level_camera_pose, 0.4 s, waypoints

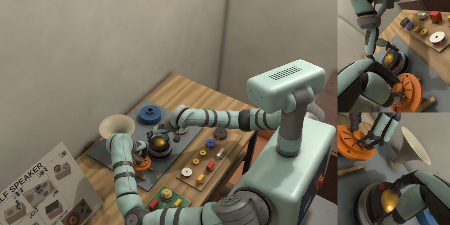R -48 1166 1017, 0 100 2, -94 -1 33, 73, tips 13 -3 105, 18 82 105, 4 83 106. L -117 1138 908, 0 100 0, -50 0 -87, 17, tips 12 -23 104, 17 -52 106, 4 -53 105. Base. Camera 1236, -1 70 72, 100 1 0
R488791504500600502406499533073t500500500i500500500m500500500 L471784477500600500450500413017t500500500i500500500m500500500 B500500500

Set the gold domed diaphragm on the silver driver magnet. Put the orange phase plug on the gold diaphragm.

R488793504500600502406499533058t501523501i499486501m500492500 L471784477500600500450500413002t502481494i499513495m500506498
